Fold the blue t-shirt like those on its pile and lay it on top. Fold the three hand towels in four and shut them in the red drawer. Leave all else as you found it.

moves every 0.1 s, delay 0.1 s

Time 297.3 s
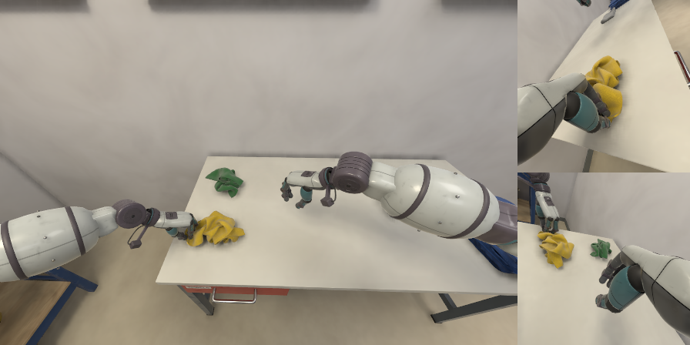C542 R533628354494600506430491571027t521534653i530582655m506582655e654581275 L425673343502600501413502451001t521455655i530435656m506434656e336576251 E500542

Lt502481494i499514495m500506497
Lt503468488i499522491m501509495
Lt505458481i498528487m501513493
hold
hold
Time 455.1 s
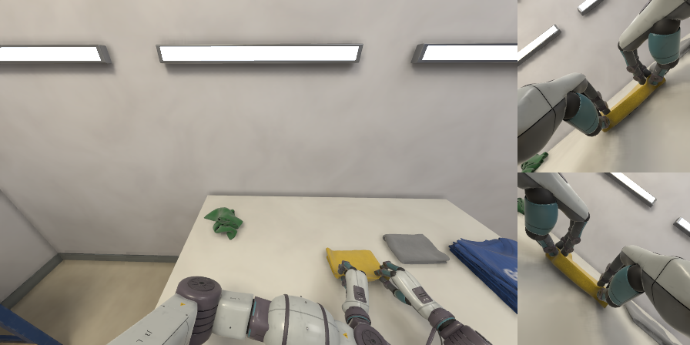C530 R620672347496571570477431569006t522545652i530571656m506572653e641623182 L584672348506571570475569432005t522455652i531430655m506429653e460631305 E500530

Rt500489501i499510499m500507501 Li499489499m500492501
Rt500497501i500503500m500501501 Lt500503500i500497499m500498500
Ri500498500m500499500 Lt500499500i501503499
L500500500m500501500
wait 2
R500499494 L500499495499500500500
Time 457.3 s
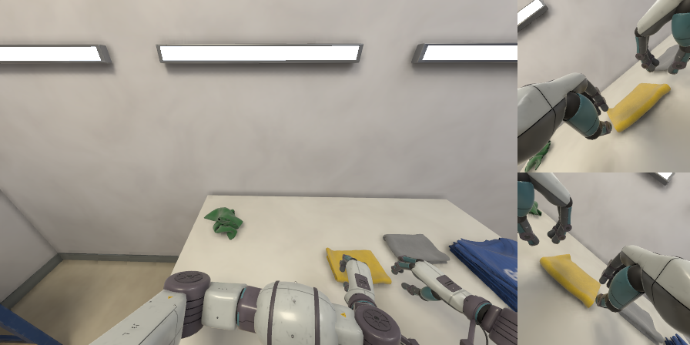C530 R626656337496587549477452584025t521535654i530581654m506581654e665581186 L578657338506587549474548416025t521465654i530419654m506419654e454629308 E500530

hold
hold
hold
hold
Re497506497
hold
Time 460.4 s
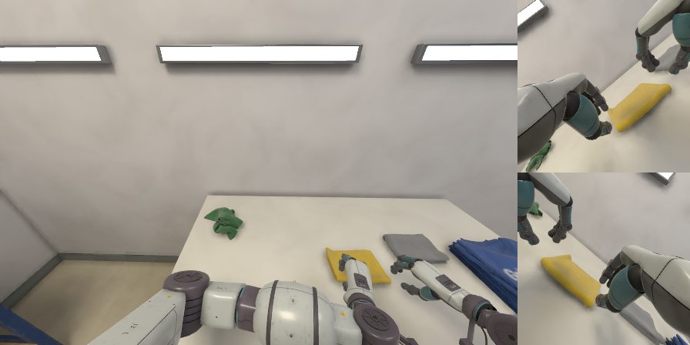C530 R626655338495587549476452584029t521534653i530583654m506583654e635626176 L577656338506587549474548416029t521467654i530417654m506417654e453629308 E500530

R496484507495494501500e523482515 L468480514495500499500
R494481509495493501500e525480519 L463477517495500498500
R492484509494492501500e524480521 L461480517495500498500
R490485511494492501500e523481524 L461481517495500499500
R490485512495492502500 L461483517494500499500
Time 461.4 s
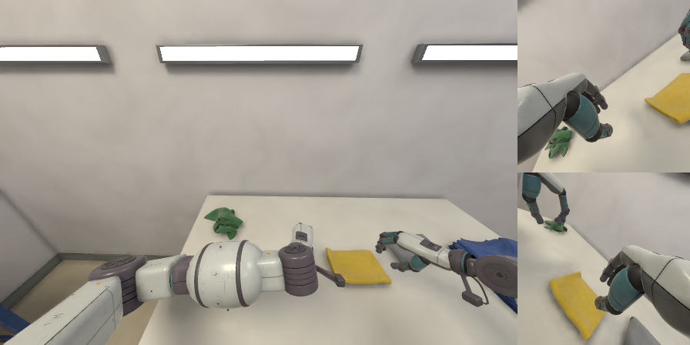C530 R614641348484594531455465582037t521529653i530587654m506587654e655609199 L537639355508594533479534408037t521471654i530413654m506413654e414617311 E500530

R470490519497493499500 L455493522496497501500e463485494
R468490521498492499500 L455493523496497501500e464484493
R467491522499492499500 L456494522496496501500e466484491
R467492522498493499500e494510540 L459494521497496501500e469485491
R466494522498493499500e488519541 L461496520497497501500e472486491
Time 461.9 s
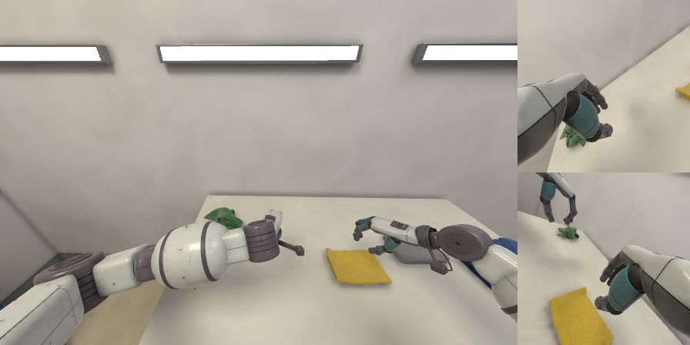C530 R597636359483595525443470576037t521529653i530587654m506587654e661603219 L512635367504596527485527405037t521471654i530413654m506413654e394609308 E500530

R464496522498492499500e486519542 L463498519496497500500e475488492
R465495523499492499500 L466496518496496500500e478487492
R465497522499493499500 L468498517497497501500e481489492
R465499522499494499500 L471499515498498501500e482490492
R465501522499494499500 L473501514498498500500e483492492
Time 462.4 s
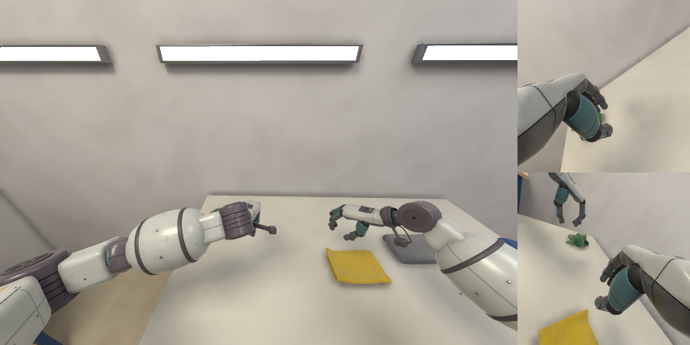C530 R578634371482597519432474568037t521529653i530587654m506587654e653612241 L493634376502598521490521403037t521471654i530413654m506413654e381602303 E500530

R464499522500494500500 L474499514499498500500e484492492
R463499523500494500500 L474500513499498500500e486492491
R463500523499494499500 L475501513498498500500e486493491
R462500524500494499500 L477500512499498500500e488493493
R461502524500494499500 L477503511499498500500
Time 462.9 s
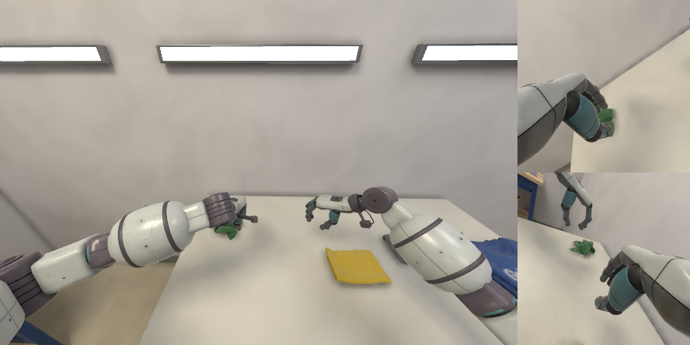C530 R559634383482597515424476561037t521529653i530587654m506587654e640619263 L480634384501598518494518402037t521471654i530413654m506413654e373597299 E500530

R460502524500494499500 L479502511499498500500
R460500525500494499500 L480501511498498500500
R459503525499494499500 L482503510
R459503525500494499500 L484503510499498500500
R462503522500495500500 L487503508499498500500
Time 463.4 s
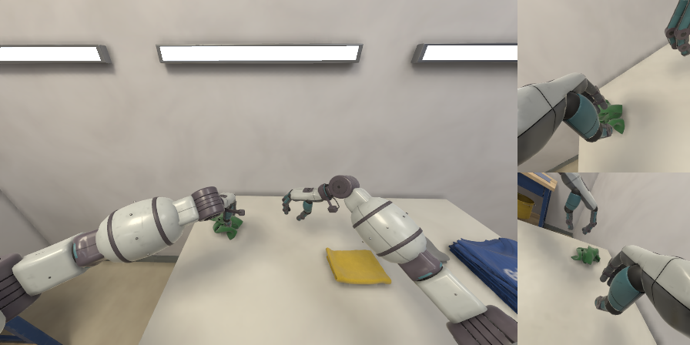C530 R537635396482598511417479551037t521529653i530587654m506587654e623622284 L469635389500599515497515401037t521471654i530413654m506413654e368595295 E500530

R470502518500496500500 L491503505
R482501511 L495502503500499500500
R493500504
L500499499500500500500
hold
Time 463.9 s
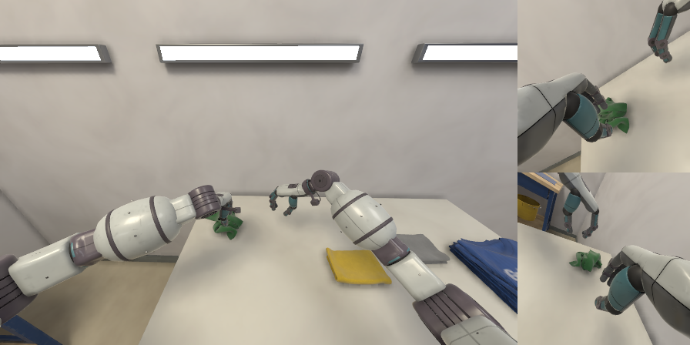C530 R526636403482598510414479547037t521529653i530587654m506587654e612622294 L465637391500599514499514401037t521471654i530413654m506413654e367595294 E500530

L500500500
R500501500
hold
R501501500 L501501501
R501501500
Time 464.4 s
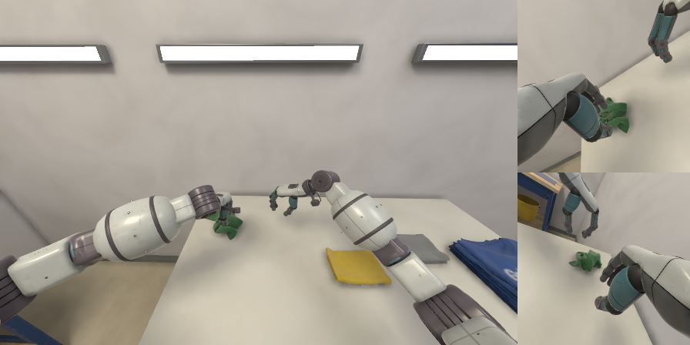C530 R526636403482598510415479547037t521529653i530587654m506587654e612622294 L465637391500599514499514401037t521471654i530413654m506413654e367595294 E500530

hold
hold
hold
L494500505
L487500512e496494500
L480501519499499500500e495492499
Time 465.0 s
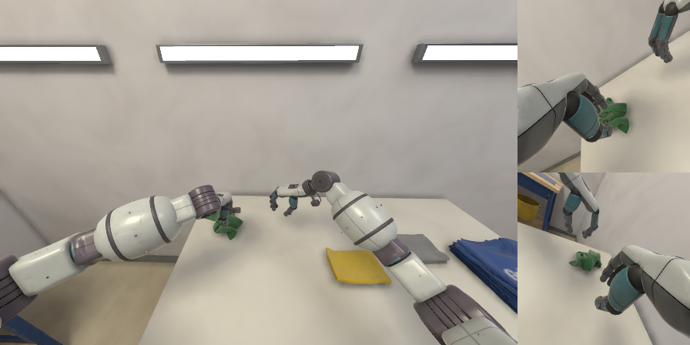C530 R526636403482598510415479547037t521529653i530587654m506587654e612622294 L465637392500599514499514401037t521471654i530413654m506413654e367595294 E500530

L476503524e496493499
L473503526500499500500
L473506524500498500500
L473506523500498500500
L474506523
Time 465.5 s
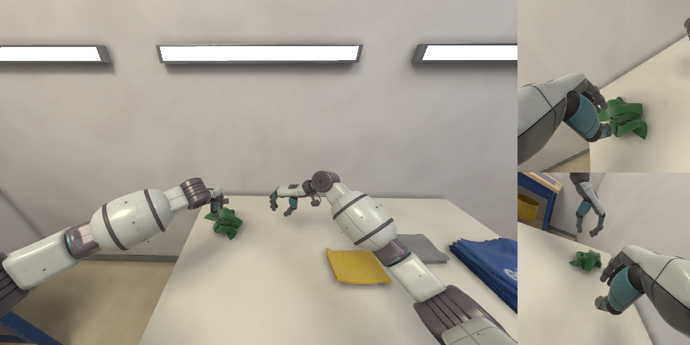C530 R526637403482598510415479547037t521529653i530587654m506587654e612622294 L452639404500599513501513401037t521471654i530413654m506413654e365592294 E500530

L474507522500499500500
L474509521499499500500
L474512520499499500500e500497501
L474515520499499500500e500498502
L475518519499499500500e502501502
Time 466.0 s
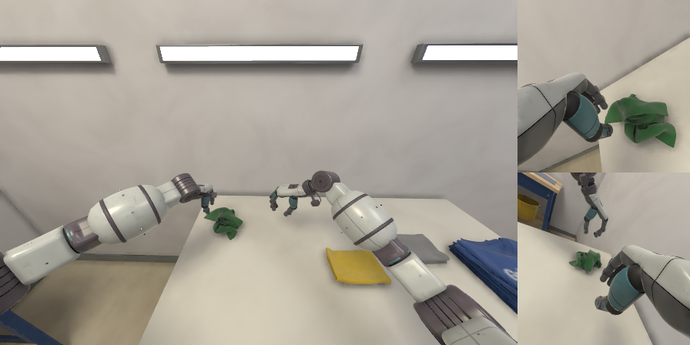C530 R526637403482598510415479547037t521529653i530587654m506587654e612622294 L438643416500599511502511401037t521471654i530413654m506413654e365591294 E500530

L476521517499499500500e503504501
L480517514e503503501
R500500500 L486514510
L493508505
hold
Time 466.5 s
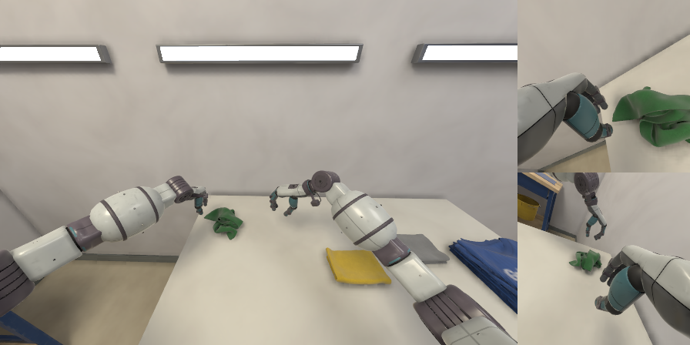C530 R526637403482598510415479547037t521529653i530587654m506587654e612622294 L426653424500600509503509400037t521471654i530413654m506413654e366592295 E500530

hold
L501500499
hold
hold
hold
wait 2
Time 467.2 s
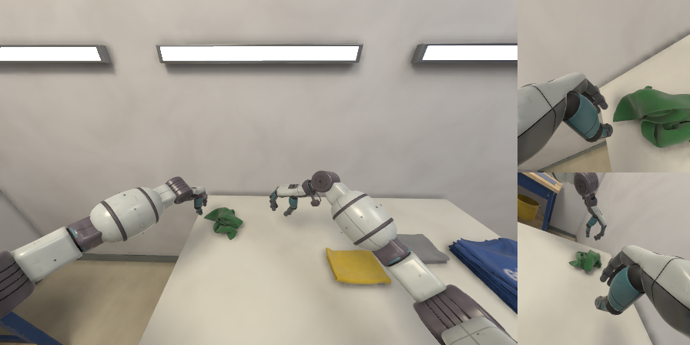C530 R526637403482598510415479547037t521529653i530587654m506587654e612622294 L426653424500600509504509400037t521471654i530413654m506413654e366592295 E500530

L500499499
hold
L500500500
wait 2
L501504503499498500500t500503500i500497500m500497500
L502508507499496500500t500506500i500494500m500494500
L503513511498494500500t500509500i500491500m500491500
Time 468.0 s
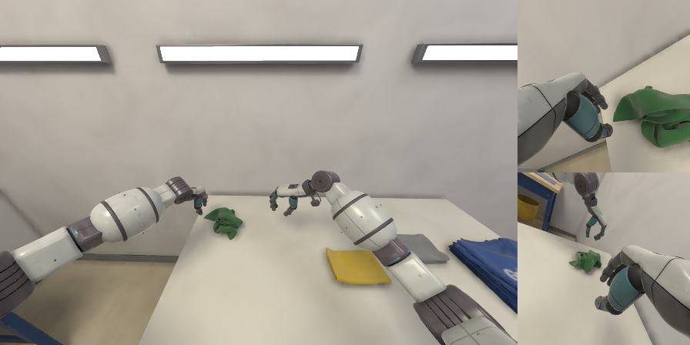C530 R526637403482598510415479547037t521529653i530587654m506587654e612622294 L426653425500600509505509400038t521471654i530413654m506413654e367592296 E500530

L503517514498493500500t500510500i500490500m500490500
L504519515498492500500
L504519514498492500500
L504518514499492500500
L504517514499492500500
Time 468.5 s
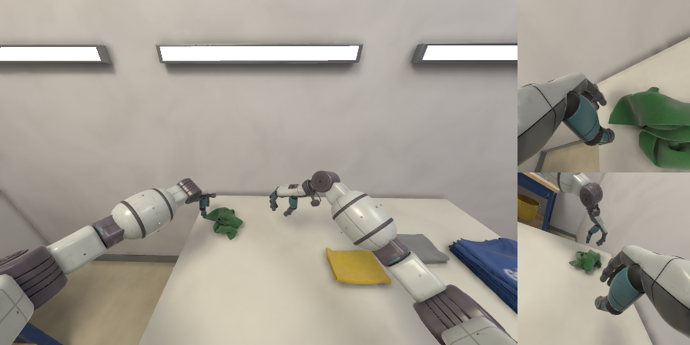C530 R526637403482598510415479547037t521529653i530587654m506587654e612622294 L428662431499600504518504402061t521482654i530401654m506401654e376597302 E500530

L503515512499493500500e517503512
L502510509499495500500e512501509
L501505504
hold
hold
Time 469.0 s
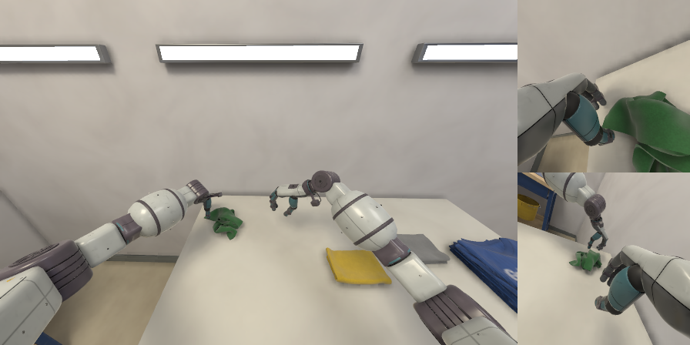C530 R526636403482598510415479547037t521529653i530587654m506587654e612622294 L429669436500600502528502404062t521483654i530401654m506401654e384599307 E500530

hold
hold
hold
hold
hold
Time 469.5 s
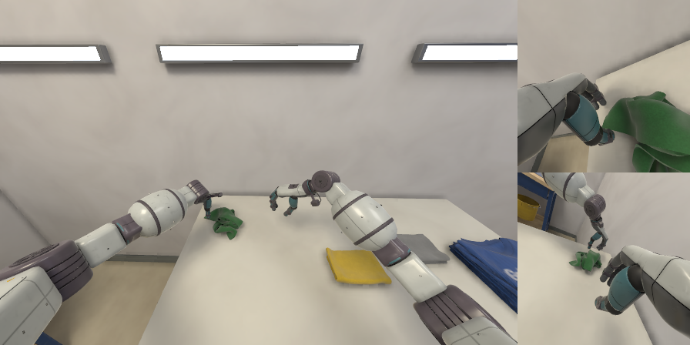C530 R526636403482598510415479547037t521529653i530587654m506587654e612622294 L429669436500600502528502404062t521483654i530401654m506401654e384599307 E500530

L499503501
L499507502
L500511502
L501513501
L500514501
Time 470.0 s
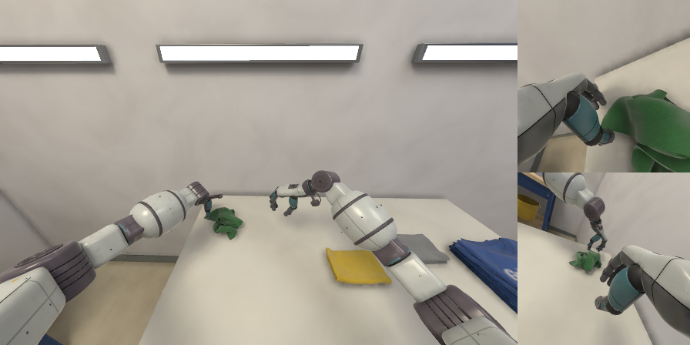C530 R526636403482598510415479547037t521529653i530587654m506587654e612622294 L429672437500600502528502404062t521483654i530401654m506401654e386600307 E500530

L499514501
L500511500
L501508500
L500505500
Lt501500500
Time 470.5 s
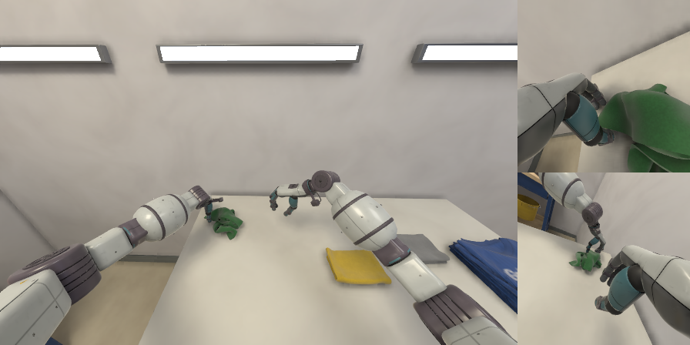C530 R526636403482598511415479547037t521529653i530587654m506587654e612622294 L429677438500600502528502404062t520483653i530401654m506401654e388602308 E500530

hold
L500505500
Lt502501500
L500504500
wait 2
Lt501497500i499503500m500503500
Lt501495500i499505500m500505500
Li500505500m500505500
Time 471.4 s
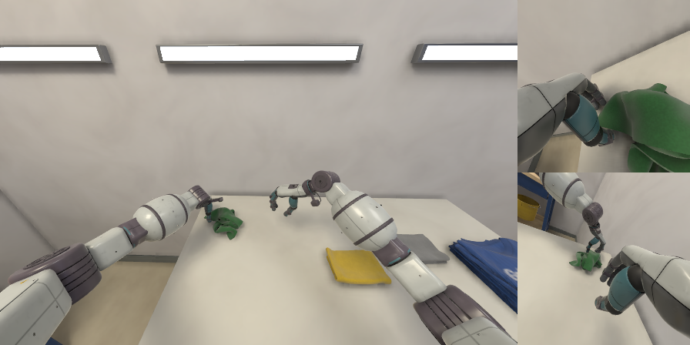C530 R526636403482598510415479547037t521529653i530587654m506587654e612622294 L429677438500600501528501404061t521483653i530401654m506401654e388602308 E500530

Li500505500m500505500
Lt501495500i500504500m500505500
Li500504500m500505500
Li500504500m500505500
Lt501494500i500504500m500505500
